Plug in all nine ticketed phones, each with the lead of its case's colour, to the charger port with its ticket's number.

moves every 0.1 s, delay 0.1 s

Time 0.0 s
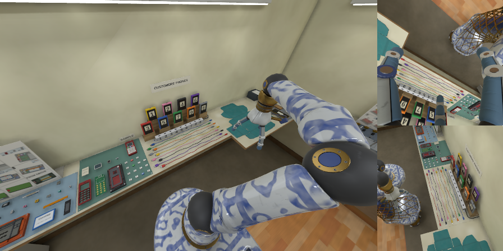C543 R575614357501600500419500441142t500418647i571541647m429541647e561550277 E464543

hold
B503497499
B510489496
B519478492
B528468489
B535460486
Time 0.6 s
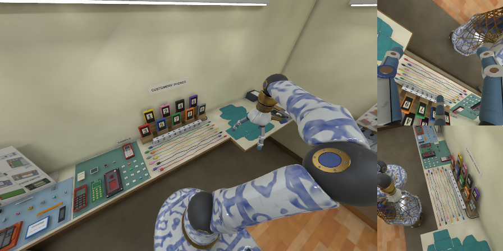C543 R575614357501600500419501441142t500418647i571541647m429541647e560550275 E464543

B539455484
B541452483
B540454484
B536459486
B529466488
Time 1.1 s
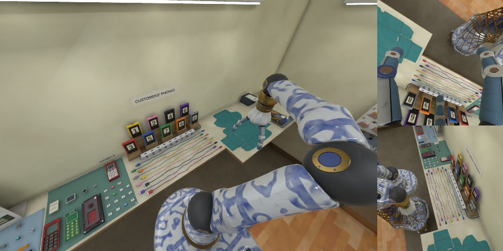C543 R575614356501600500419500441142t500418647i571541647m429541647e560550273 E464543

B521475491
B512486495
hold
hold
hold
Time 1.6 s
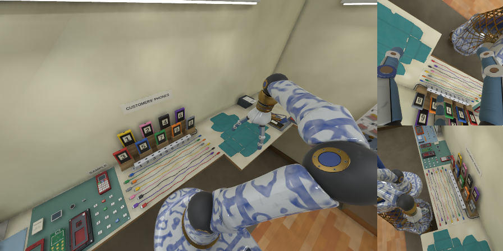C543 R575614357501600500419500441142t500418647i571541647m429541647e561550277 E464543

hold
hold
hold
E502498
E515488
E532472
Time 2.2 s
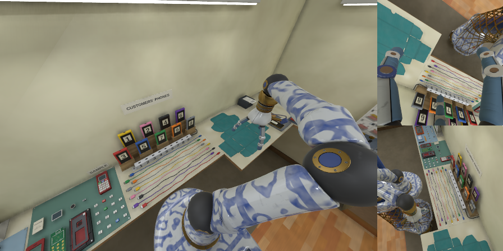C543 R575614356501600500419500442142t500418647i571541647m429541647e561550276 E464543

E543463
E536469
hold
hold
hold
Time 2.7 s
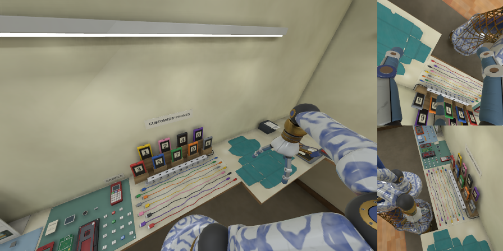C535 R594617341501600500410500456142t500418647i571541647m429541647e567553264 E474535

hold
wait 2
R488489496t500502500i498499500m502499500
R474479493500500501500t500508500i493496500m507496500
R454475492t500512500i490494500m510494500
R441477495t500511500i491495500m509495500
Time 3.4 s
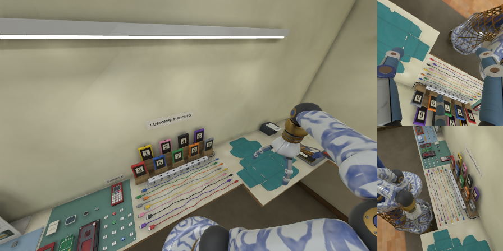C535 R590612339500600500410500456141t500421647i568539647m432539647e564551262 E474535

R433479497499500501500t500508500i491495500m509495500
R430481498499501502500t500506500i491495500m509495500
R429483499499505502500t500505500i491495500m509495500
R429485500499511502500t500505500i491495500m509495500
R432486500499520502500t500507500i491495500m509495500
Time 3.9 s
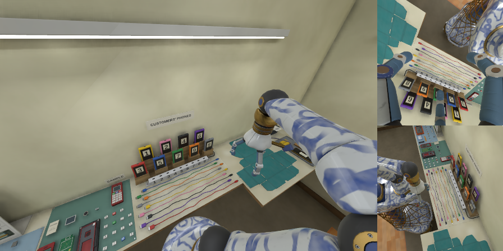C535 R557602337500600500409500459109t500435647i553531647m447531647e550545257 E474535

R435487501499528502500t500507500i491494500m509495500
R438489501499531502500t500508500i491494500m509494500
R442490501498531502500t500508500i490494500m510494500
R446491501498531502500t500508500i490494500m510494500
R448492501499532502500t500508500i489494500m511494500
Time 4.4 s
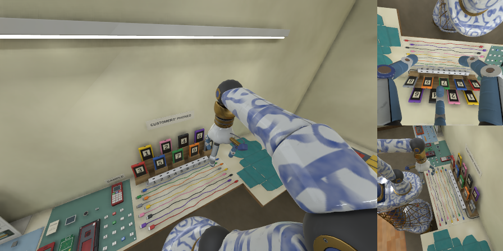C535 R524595338499600499400499504082t500446647i540523647m460523647e539541259 E474535

R449492502499532501500t500509500i489494500m511494500
R451492502499531501500t500512500i489494500m511494500
R453493502499531501500t500512499i495497499m505497499
R455494502499532501500t500513499i494497499m506497499
R456495502499532501500t500513500
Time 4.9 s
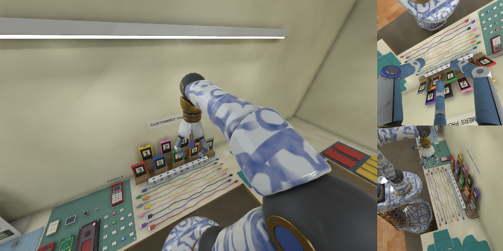C535 R498592339498600499418499557049t500461647i526515647m474515647e529538265 E474535

R457495502499531501500t500503499i494496498m506496498
R459495502499531501500t500513495i480488491m520488491
R460496502499532501500t500503500i500500501m500500501
R461497502499532500500t500509498i493496497m507496497
R462497502499531500500t500495503i510506505m490506505
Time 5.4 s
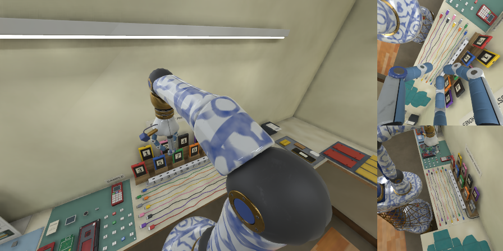C535 R477589340498600498462501592018t500477644i512507642m488507642e521537273 E474535

R464497502499531500500t500498502
R465498502500531500500i507504503m493504503
R467499503500531500500
R468499503499531501500
R470500503499531501500
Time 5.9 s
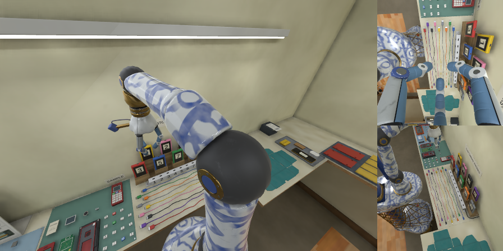C535 R458588341498600499517501599034t500475647i522512647m478512647e512538282 E474535

R472501503499531500500
R473502502499532500500
R475503503499531500500
R479504503499531500500
R483505504499530500500
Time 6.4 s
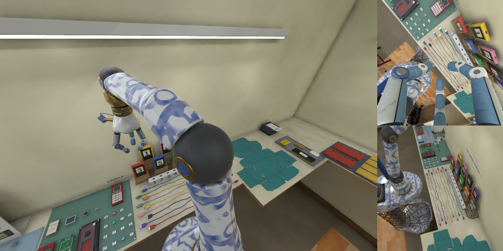C535 R443589343497600498567503574034t500475647i522512647m478513647e503540289 E474535

R489506503500524500500
R495505502500517500500
R499503501500509500500
R500501501
hold
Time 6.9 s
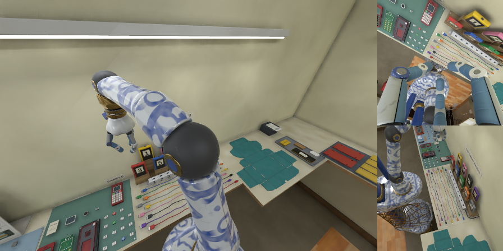C535 R438591344497600499590503544034t500475647i522512647m478513647e499541291 E474535

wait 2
R500501500
R500505500e499505498
R500509500e499510498
R500512500e500514499
R500515500e500517500
